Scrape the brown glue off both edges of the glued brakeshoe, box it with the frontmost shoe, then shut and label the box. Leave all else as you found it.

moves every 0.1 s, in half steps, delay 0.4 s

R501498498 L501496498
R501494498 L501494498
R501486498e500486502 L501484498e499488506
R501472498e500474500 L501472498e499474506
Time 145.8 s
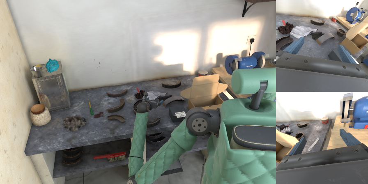C535 R713751647446525580583500556110e685820529 L521766602546529584589490455110e483809446

R503460497e498460500 L501460498e499460504
R503452497e499454502 L501452498e497456507
R501442498e502450508 L501442498e495454512
R501442498e502450508 L501442498e495452512
R501452498e500454502 L501450498e496456507
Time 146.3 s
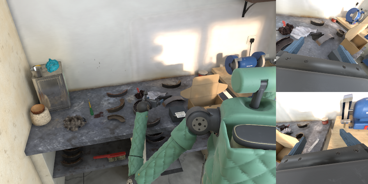C535 R713748647446526580583500556110e685818529 L521763603546530584589490455110e483806446

R501454498e498456500 L501452498e497456507
R501454498e499456502 L501452498e497456507
R501454498e499456502 L501454498e497458507
R501452498e500456502 L501452498e497456507
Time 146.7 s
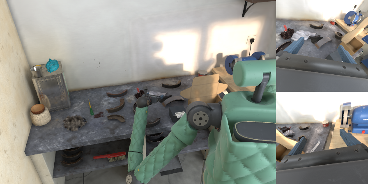C535 R713737647446526580583500556110e685808530 L521753602546530584589490455110e482797447

R501452498e500454502 L501452498e497456507
R503454497e499456502 L501454498e497456507
R503456497e498456500 L501454498e499458506
R501454498e498456500 L503452497e499456506
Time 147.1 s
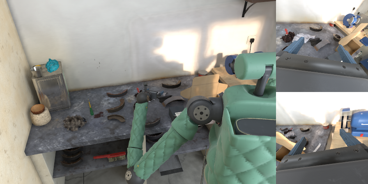C535 R713728647446526580583500556110e685799530 L521743603546530584589490455110e482788447

R501454498e500454500 L503452497e499456506
R501454498e498454500 L501454498e497454507
R503456495e498456500 L501454498e497456507
R501456498e498456500 L501456498e499456504
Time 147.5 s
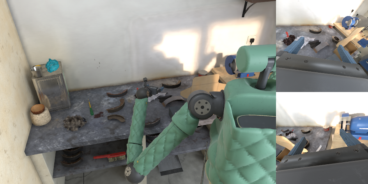C535 R713719647446525580583500556110e685790530 L521734603546530584589490455110e482779447

R501466498e497460495 L501466496e504460501
R501480498e497474497 L501480496e502474501
hold
hold
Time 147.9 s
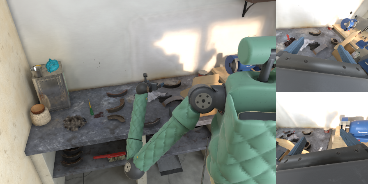C535 R713711647446526580583500556110e685780530 L521726603546530584589490455110e482769447

L502494500
hold
hold
B500501501
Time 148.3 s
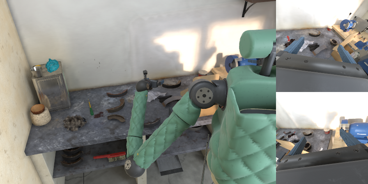C535 R713706647446526580583500556110e685775529 L521721602546530584589490455110e483764445

B500504503
B500510507
B500516512
B500523516
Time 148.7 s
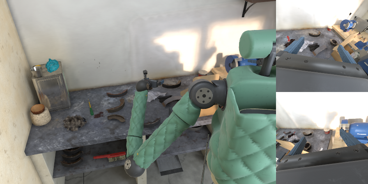C535 R713706647446526580583500556110e685775529 L521721603546530584589490455110e483764446

B500528520
B500533524
B500539529
B500542531
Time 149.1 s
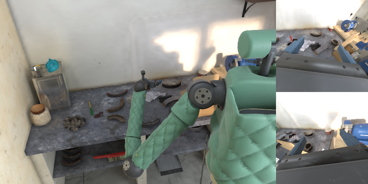C535 R706706649444525579582500557110e679775531 L515720601544530585590490457110e479764443

B500546533
B500549536
B499552539
B499554540
